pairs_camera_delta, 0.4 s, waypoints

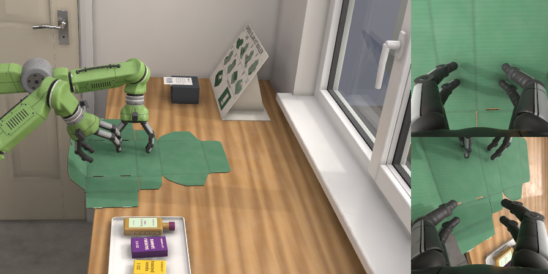R -304 37 1699, 42 61 67, 91 -33 -26, 79, tips 19 -48 146, 18 48 147, -18 48 146, -18 -48 147. L -241 35 1898, -5 97 23, -99 -3 -13, 80, tips 18 48 147, 18 -48 147, -18 -47 146, -18 48 147. Base. Camera 954, 7 -88 -47

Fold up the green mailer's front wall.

R: position x=-91 y=-19 z=+23 rotation rx=+3.8 ry=+0.8 rz=-0.7 grip=+1 thumb thumb_x=+0 thumb_y=+0 thumb_z=+1 index index_x=+0 index_y=+0 index_z=+0 middle middle_x=+0 middle_y=+0 middle_z=+0 | L: position x=-2 y=+12 z=+6 rotation rx=+0.2 ry=+0.1 rz=-0.5 grip=+1 thumb thumb_x=+0 thumb_y=+0 thumb_z=+0 index index_x=+0 index_y=+0 index_z=+0 middle middle_x=+0 middle_y=-1 middle_z=+0 ring ring_x=+0 ring_y=+0 ring_z=+0 | base forward=+0 left=+0 turn_left=+0.0
